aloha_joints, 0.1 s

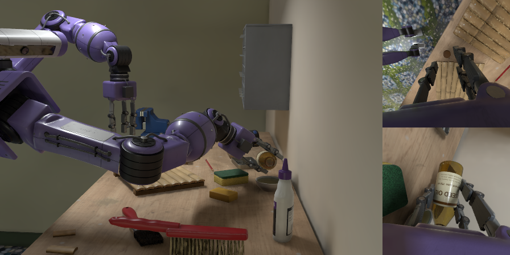R joints 72 73 -31 93 36 -57 148, 819 -374 64, 82 -15 -55, 52 -19 83, 52. L joints 164 56 -113 114 -55 69 172, 483 -6 144, 0 0 -100, 99 13 0, 46. Torso joints 337. Camera -132 -1365 413, 55 82 -18, 83 -55 0
[2.862, 0.969, -1.974, 1.981, -0.953, 1.203, 3.005, 0.36, 1.261, 1.279, -0.534, 1.627, 0.622, -1.000, 2.580, 0.40, 0.337]

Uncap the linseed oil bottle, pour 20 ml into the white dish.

[2.862, 0.969, -1.974, 1.981, -0.953, 1.203, 3.004, 0.36, 1.342, 1.267, -0.584, 1.606, 0.641, -1.110, 2.488, 0.36, 0.337]
